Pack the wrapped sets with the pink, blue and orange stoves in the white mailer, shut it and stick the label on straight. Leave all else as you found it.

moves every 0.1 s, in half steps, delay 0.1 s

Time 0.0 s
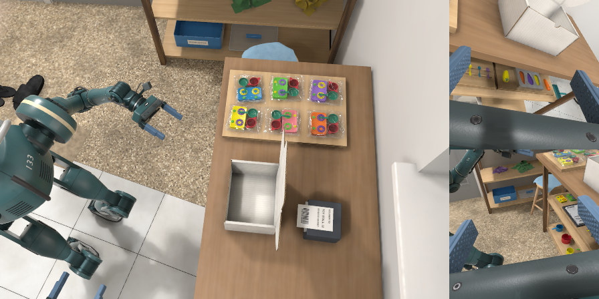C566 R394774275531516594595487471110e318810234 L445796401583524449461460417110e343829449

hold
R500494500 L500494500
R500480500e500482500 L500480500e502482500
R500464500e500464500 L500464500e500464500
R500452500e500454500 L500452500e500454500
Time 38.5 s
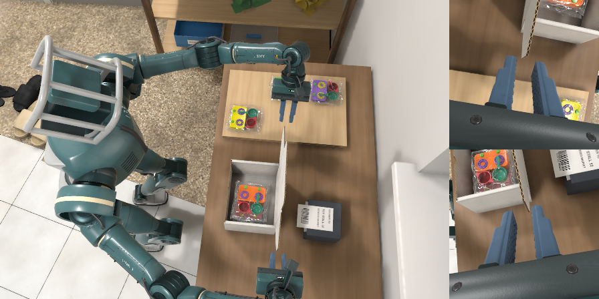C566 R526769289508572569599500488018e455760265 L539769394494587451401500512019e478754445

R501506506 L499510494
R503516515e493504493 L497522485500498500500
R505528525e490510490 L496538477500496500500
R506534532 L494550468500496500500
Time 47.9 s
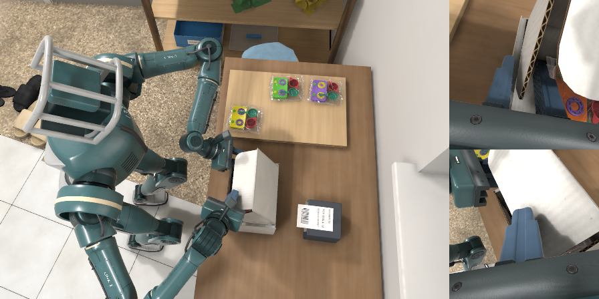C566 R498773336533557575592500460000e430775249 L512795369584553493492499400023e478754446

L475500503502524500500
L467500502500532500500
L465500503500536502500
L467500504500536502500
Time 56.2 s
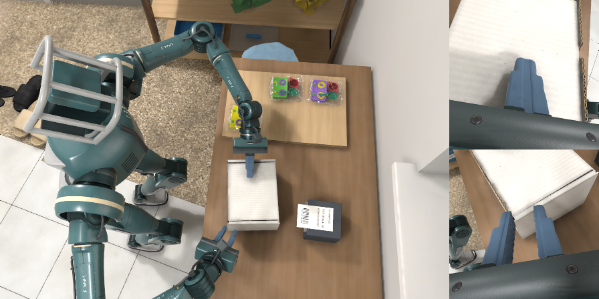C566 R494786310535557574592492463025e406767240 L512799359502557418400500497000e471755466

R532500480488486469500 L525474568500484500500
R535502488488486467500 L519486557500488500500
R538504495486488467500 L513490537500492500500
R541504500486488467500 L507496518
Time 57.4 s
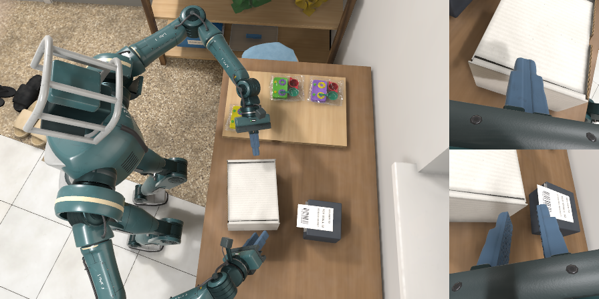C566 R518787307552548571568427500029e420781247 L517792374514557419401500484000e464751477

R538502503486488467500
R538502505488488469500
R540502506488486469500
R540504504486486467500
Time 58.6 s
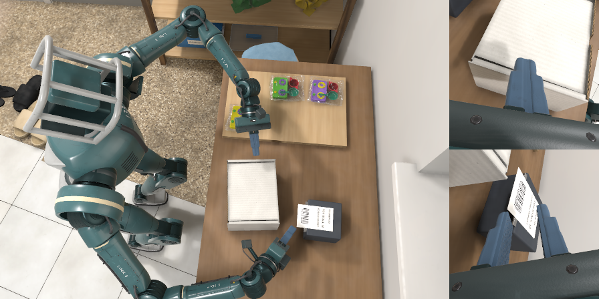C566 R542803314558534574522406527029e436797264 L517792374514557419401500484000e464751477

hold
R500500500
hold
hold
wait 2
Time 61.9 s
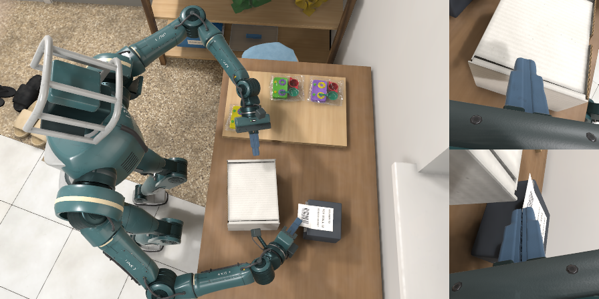C566 R549808323558533574520406526000e442800271 L517792374514557419401500484000e464751477

R496488499
R494464501
R492440500500498502500
R489422502500496500500
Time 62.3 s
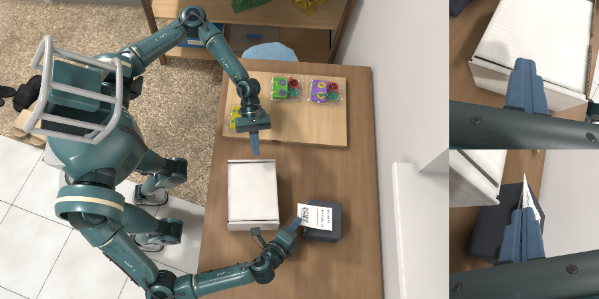C566 R548803323558534574521406527000e442798270 L517792374514557419401500484000e464752477

R485412505500494500500
R467416512500494500500
R445430520500492500500
R421456527500492500500
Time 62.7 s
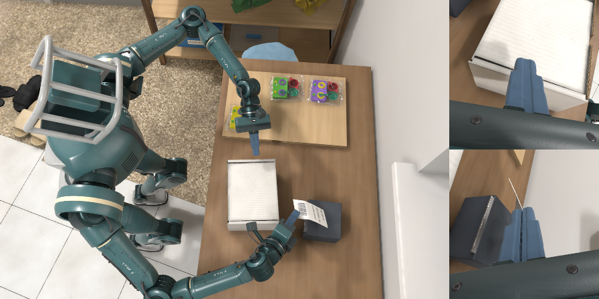C566 R542786325555534576520406528000e443792265 L517792374514557419401500484000e464751477

R404474532500492500500
R397488535500492500500
R395496535500490500500
R395508535500492500500
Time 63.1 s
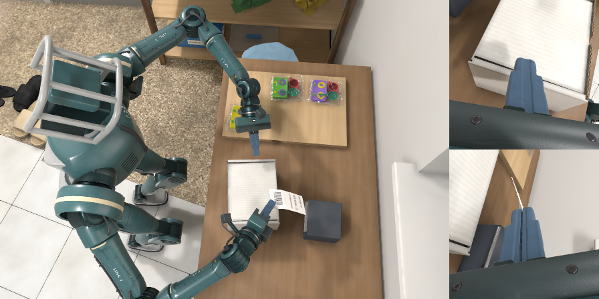C566 R522781331551534579518406529000e434790257 L517792374513557419401500484000e464752477

R402516534500494500500
R417530527500494500500e443488470
R437540518 L500500498
R459548510 L503500486e509490487
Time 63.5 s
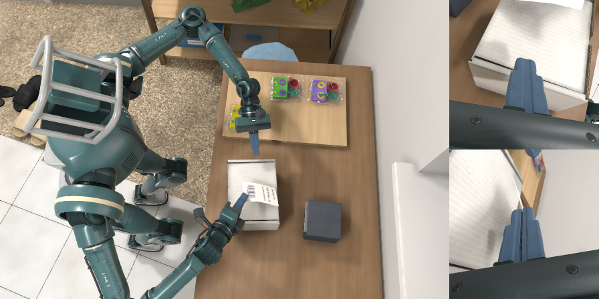C566 R503785337548535581517406530000e421788250 L517792374513557419401500484000e464752477

R476546506 L504498470
R488542500 L504498446
R492536498 L506498426
R496526499 L506500416
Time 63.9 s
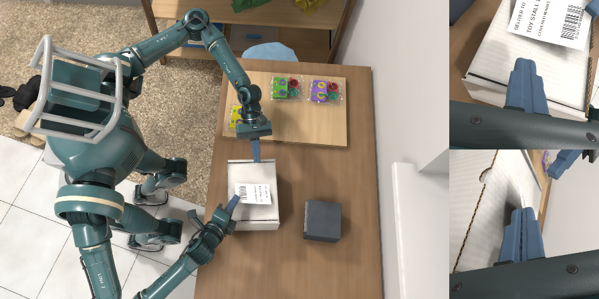C566 R499794338547534581517406530000e414789248 L518792366513557419401500484000e467750473

R498518500 L504506417
L503512423
L501516431
R500500500 L500514447
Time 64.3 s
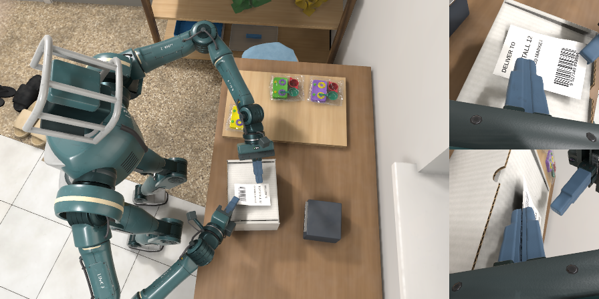C566 R498798338547534581517406530000e413790248 L519793349513557419401500484000e474749458

L501510465
L501504484
hold
hold
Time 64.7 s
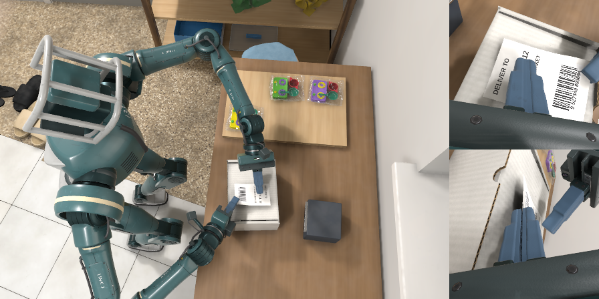C566 R498798338547534581517406530000e413790248 L519795343514557419401500484000e477749451

hold
hold
L508504491
L518512483
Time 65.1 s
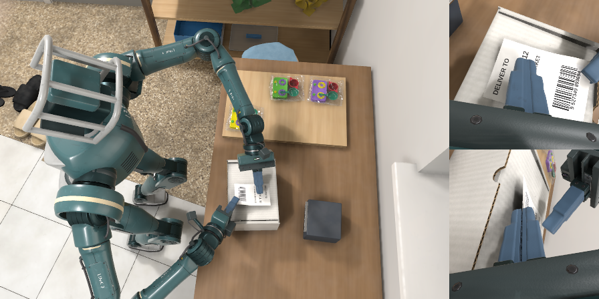C566 R498797338547534581517406530000e413790248 L520795342514557419401500484000e477750451

L518522483
L512528490
L505524495
L502518498
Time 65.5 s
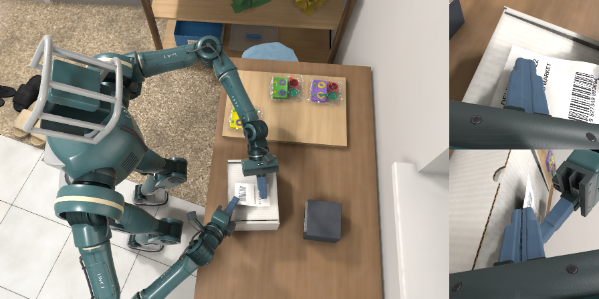C566 R498797338547534581517406530000e413790248 L523799340514557419401500484000e478754447

L500516500
R500500500500500500510 L500518502504500503500
hold
hold
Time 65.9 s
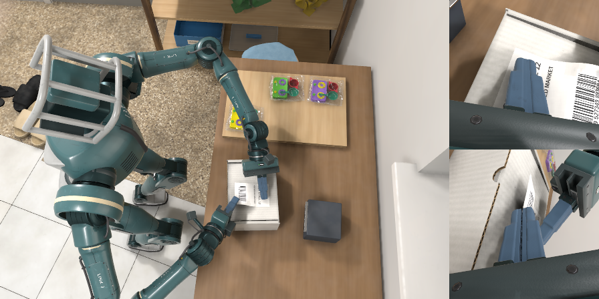C566 R498797338547534581517406530004e413790248 L523799339514556418401501484000e478754447

hold
R500502498
R495500495
R490496488
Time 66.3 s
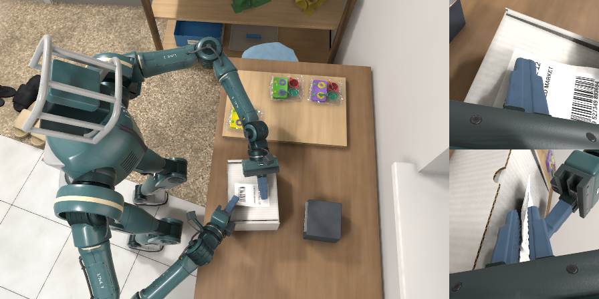C566 R498798338547534581517406530010e412790248 L523799339514556418401501483000e478754447

R482490478
R474484468500500500506
R473474460
R476464455500500500522
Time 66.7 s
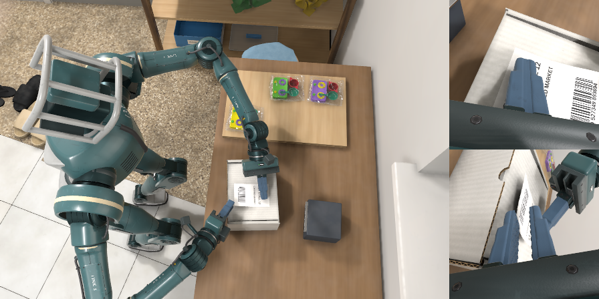C566 R493795332548534581517406530016e407784245 L523799339514556418401501484000e478754447

R481458449
R484456444500498500538e461436482
R489460443e467466493 L498518508
R493468442502498500534e469508502 L498518512
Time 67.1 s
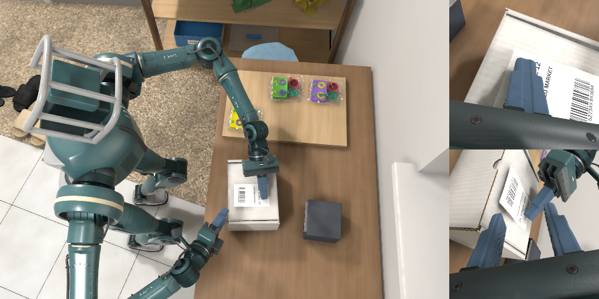C566 R489786321548535581517406530047e398771240 L523799340514556418401501484000e478755447

R496474436 L498516520
R497478432e484528509 L499516528e496496520
R500482439e484530509 L499516528
R501490455 L499516524
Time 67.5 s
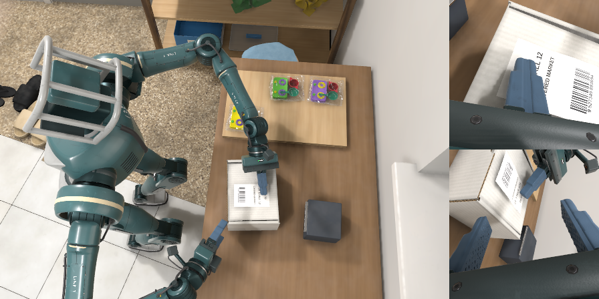C566 R488780308547534581517406530077e392774241 L523799344514556418401500483000e477754450

R501496474 L497516514
R502500488
hold
L499516504
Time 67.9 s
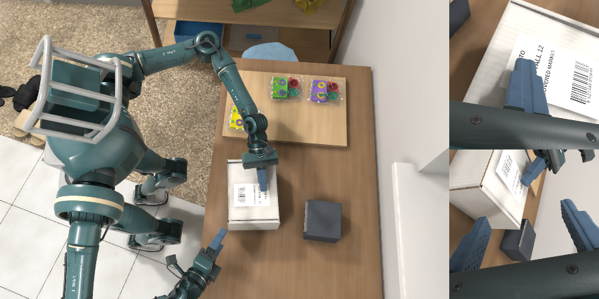C566 R488779303547534581517406529077e391778242 L523799346514556418401500484000e477754453

hold
hold
R502502500
R504502501
R504502501
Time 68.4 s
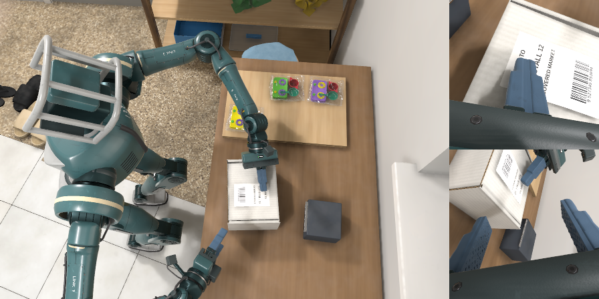C566 R488779303547534581517406529077e391778242 L523799346514556418401500484000e477754453

hold
hold
L487516502
L473516501
L459516500
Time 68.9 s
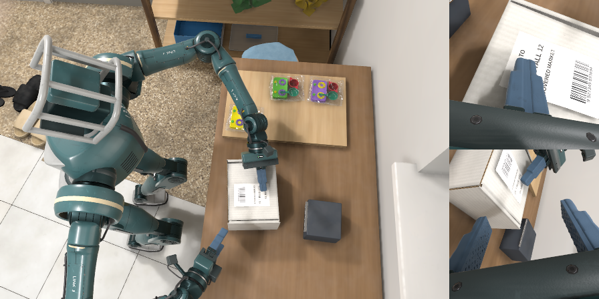C566 R488780303547534581517406530077e391777242 L522800346514556418401500484000e476754453

L454518493
L463516479
L477518463
L478518457
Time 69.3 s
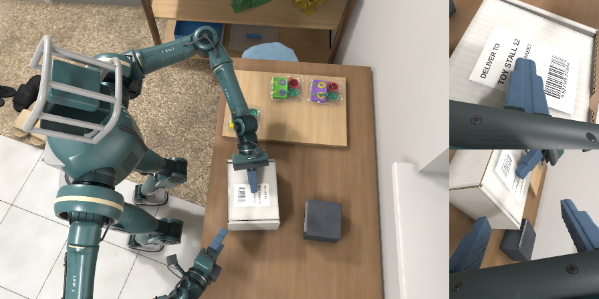C566 R488779303547534581517406530077e391777242 L515800344514556418401501483000e476749454

L472518468
L460518486
L455518503
L464518526
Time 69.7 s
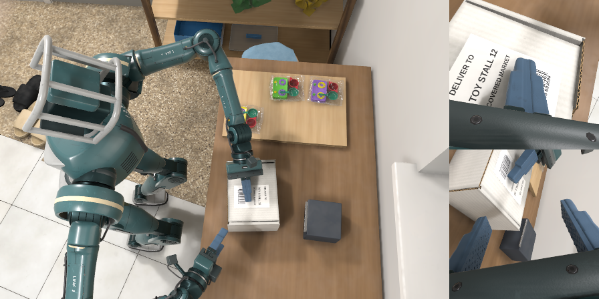C566 R488780303547534581517406529077e391777242 L509800337514556418401501484000e477744447

L479516545
L491516547
L495514534
L498504522
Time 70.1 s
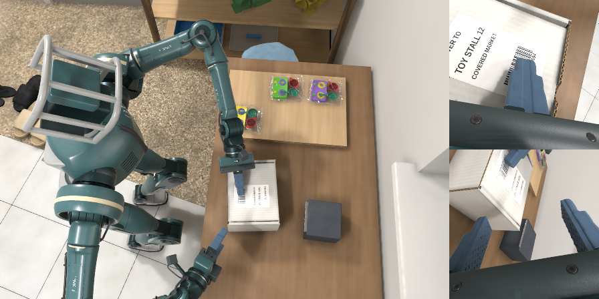C566 R488780303547534581517406530077e391777242 L504800343514555418401501484000e475741453

L498490520506500503519
L496472530
R500500500 L493460547502500500535
L490460571
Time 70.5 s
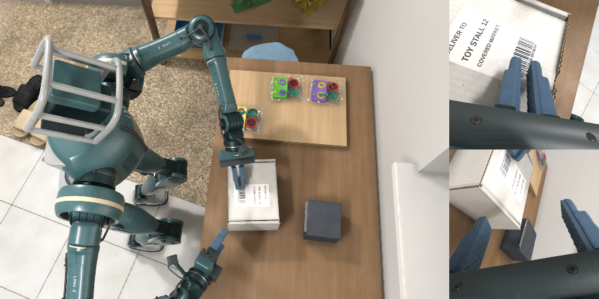C566 R489780303547534581517406529077e391777242 L503798348513557419401500484013e473739458

L487466587500500500536
L486466595
L485468597500502500537
L485470597
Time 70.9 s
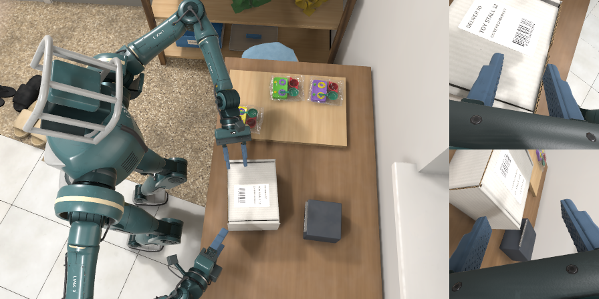C566 R489780303547534581517406529077e391777242 L500789368514557419401500483054e460740480

L486472595e430518576
L487474577500500500500e438508559
L491480555
L494492529
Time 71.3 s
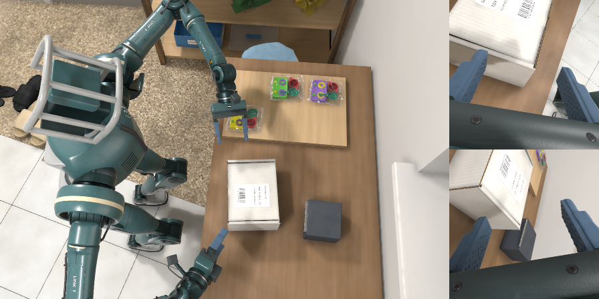C566 R489780303547534581517406529077e391777242 L497783386514557419401500483077e448743492

hold
hold
hold
hold
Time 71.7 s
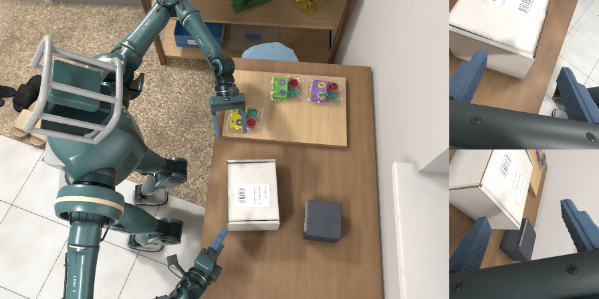C566 R489780303547534581517406529077e391777242 L497783388514558419401500483077e446743493

hold
hold
hold
hold
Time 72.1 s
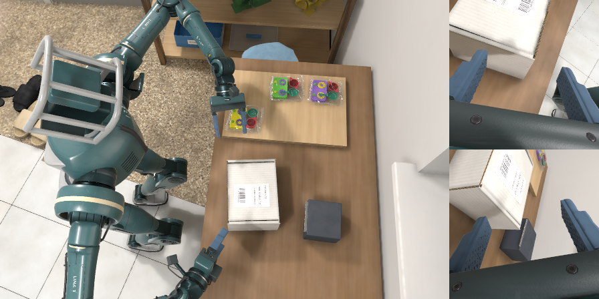C566 R489780303547534581517406529077e391777242 L497783388513558419401500483077e447743493

hold
hold
hold
hold
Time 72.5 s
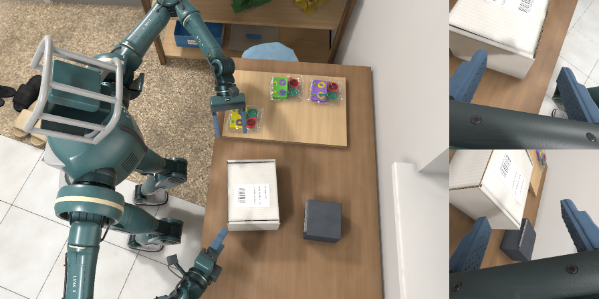C566 R489780303547534581517406529077e391777242 L497783388513558419401500483077e447743493

done
